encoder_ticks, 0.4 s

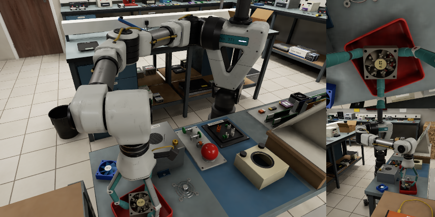R joints 99 13 -96 50 -84 88 -154, 701 -23 32, 0 0 -100, 98 19 0, 61, tips 0 -39 199, 33 19 199, -29 17 199. Torso joints 275. Camera 924 178 531, -71 -42 -56, -51 86 0
3180,2200,958,2620,1087,3054,292,61,0,-39,199,33,19,199,-29,17,199,275

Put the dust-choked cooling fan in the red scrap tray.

3169,2200,955,2622,1082,3042,294,46,1,-18,195,8,-1,191,-9,4,194,275
